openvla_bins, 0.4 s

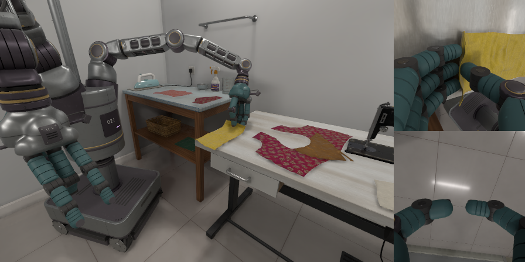R -371 161 485, 2 92 39, 85 19 -49, 20, tips 0 -26 208, 37 164 206, 0 23 211, -37 164 206. L 227 -48 1036, -17 98 -10, -60 -18 -78, 1, tips 0 16 231, 37 -8 233, 0 -13 235, -37 -8 233. Camera 514, -2 -92 -39

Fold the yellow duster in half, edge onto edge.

128 128 128 128 128 128 26 128 128 128 128 128 128 128 128 128 128 128 128 131 124 130 130 129 125 26 128 134 129 128 122 128 128 122 128 128 122 128
